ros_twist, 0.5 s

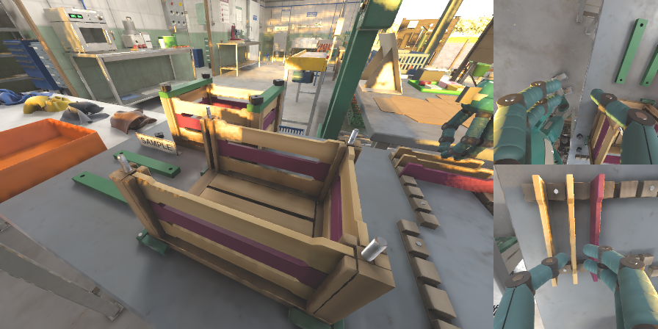R 478 -514 82, -9 6 -99, -88 46 11, 20, tips 0 -19 145, 12 18 146, -12 18 147. L 299 329 252, 0 0 -100, 93 -36 0, 39, tips 0 29 145, 12 -27 146, -12 -28 147. Base. Head -5 38. Camera 194 -7 294, 78 -7 -62, -9 -100 0

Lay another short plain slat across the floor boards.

right_twist: {linear: {x: -0.001, y: 0.000, z: -0.072}, angular: {x: 0.00, y: 0.00, z: -0.01}}
right_gripper: {position: 0.010}
right_thumb: {thumb_x: 0.000, thumb_y: 0.009, thumb_z: 0.000}
right_index: {index_x: 0.000, index_y: -0.013, index_z: 0.000}
right_middle: {middle_x: 0.000, middle_y: -0.014, middle_z: 0.000}
left_twist: {linear: {x: 0.000, y: 0.000, z: 0.000}, angular: {x: 0.00, y: 0.00, z: 0.00}}
left_gripper: {position: 0.040}
left_thumb: {thumb_x: 0.000, thumb_y: 0.000, thumb_z: 0.000}
left_index: {index_x: 0.000, index_y: 0.000, index_z: 0.000}
left_middle: {middle_x: 0.000, middle_y: 0.000, middle_z: 0.000}
cmd_vel: {linear: {x: 0.000, y: 0.000}, angular: {z: 0.000}}
head: {pan: 0.00, tilt: 0.00}
